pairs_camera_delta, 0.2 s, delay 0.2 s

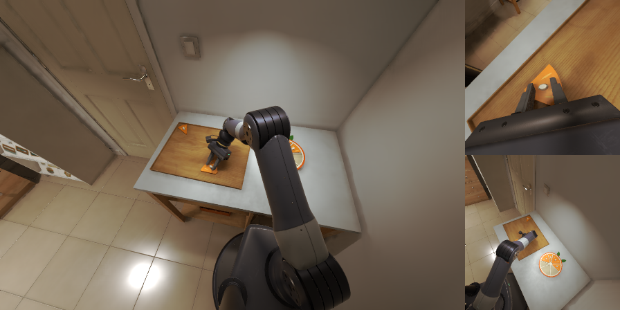R -108 53 783, -47 81 35, -70 -58 42, 33. Base. Camera 699, 0 -58 -81

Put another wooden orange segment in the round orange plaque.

position x=-2 y=+3 z=+1 rotation rx=+0.0 ry=+0.0 rz=+0.1 grip=-33
